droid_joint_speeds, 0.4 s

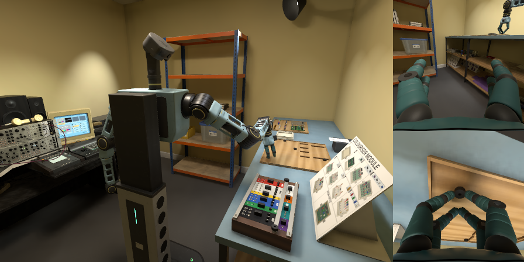R joints 31 44 -17 70 32 -91 -18, 517 -509 891, 7 -25 -97, 96 27 0, 16, tips 18 -14 131, 19 19 131, -19 6 131, -19 -7 131. L joints -9 35 -80 38 48 96 88, 206 261 732, 83 -54 10, -55 -84 4, 112, tips 19 66 131, 19 -66 131, -19 -66 131, -19 66 131. Torso joints 766. Base. Camera -730 -601 1401, 86 42 -28, 44 -90 -2

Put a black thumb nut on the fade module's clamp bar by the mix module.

[-1.15, 0.55, 0.77, 0.99, 0.47, -0.12, 0.20, 0.99, 0.000, 0.003, -0.001, 0.000, -0.003, -0.001, 0.000, -0.004, -0.002, 0.000, 0.004, -0.002, 0.00, 0.00, 0.00, 0.00, 0.00, 0.00, 0.00, 0.00, 0.000, 0.000, 0.000, 0.000, 0.000, 0.000, 0.000, 0.000, 0.000, 0.000, 0.000, 0.000, 0.000, 0.000, 0.000, 0.000]
